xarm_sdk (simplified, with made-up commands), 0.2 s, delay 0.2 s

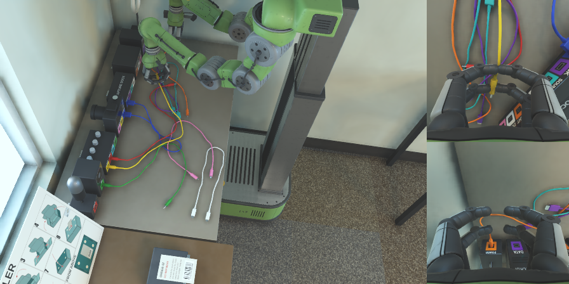R 443 -269 74, 1 0 -100, 0 100 0, 18, tips 19 -17 131, 18 17 130, -18 17 131, -18 -18 130. L 479 -9 52, -10 14 -98, 85 53 -1, 0, tips 19 6 130, 18 -6 130, -18 -19 128, -18 2 129. Base. Camera 207 1142 1337, 0 -57 -82, -99 -11 8
right.set_servo_cartesian([443.0, -269.2, 74.4, 179.8, 0.3, -179.8])
right.set_gripper_position(124)
right.move_thumb(18.7, -16.9, 130.8)
right.move_index(18.4, 17.4, 130.5)
right.move_middle(-18.4, 17.0, 130.6)
right.move_ring(-18.4, -17.6, 130.5)
left.set_servo_cartesian([478.7, -8.6, 52.3, -179.4, -10.1, 121.6])
left.set_gripper_position(0)
left.move_thumb(18.7, 5.6, 130.5)
left.move_index(18.4, -5.7, 130.2)
left.move_middle(-18.4, -18.8, 127.8)
left.move_ring(-18.4, 2.0, 129.4)
base.move(0.0, 0.0, 0.0)

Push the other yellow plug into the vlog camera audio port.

right.set_servo_cartesian([443.0, -268.9, 74.5, 179.9, 0.3, -179.8])
right.set_gripper_position(122)
right.move_thumb(18.7, -17.5, 130.7)
right.move_index(18.4, 17.9, 130.5)
right.move_middle(-18.4, 17.0, 130.2)
right.move_ring(-18.4, -18.2, 130.9)
left.set_servo_cartesian([485.4, 66.5, 61.0, -174.2, -7.4, 142.5])
left.move_thumb(18.0, -14.9, 111.4)
left.move_index(18.4, 26.0, 101.2)
left.move_middle(-18.4, 11.0, 108.5)
left.move_ring(-18.4, -28.0, 101.5)
base.move(0.2, 0.0, 0.0)
